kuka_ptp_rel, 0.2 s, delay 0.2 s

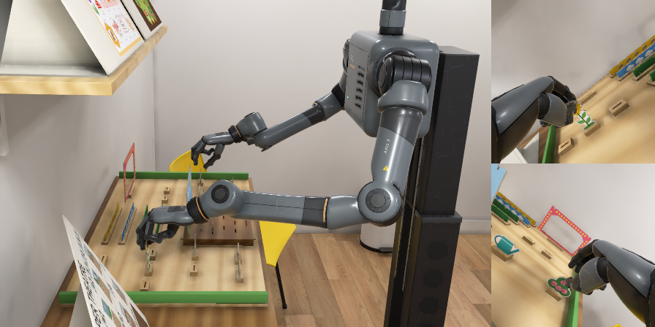R joints -11 56 -22 99 -10 -13 63, 546 -372 86, 41 4 -91, 91 9 41, 21, tips 17 36 124, 26 73 125, 6 73 125, -12 33 67. L joints 7 29 -24 90 -5 -30 40, 646 251 85, 40 -2 -91, -91 6 -40, 0, tips 21 -57 114, 25 -68 125, 6 -65 128, -12 -33 68. Torso joints 811. Base. Camera 486 1488 704, -4 -95 -31, -100 4 3

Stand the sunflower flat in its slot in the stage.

R: PTP_REL {A1 -0.02, A2 -0.02, A3 0.01, A4 0.06, A5 -0.04, A6 -0.05, A7 -0.01}
R: GRIP(20.1)
L: PTP_REL {A1 -1.27, A2 -0.09, A3 0.84, A4 2.06, A5 -1.30, A6 0.36, A7 0.32}
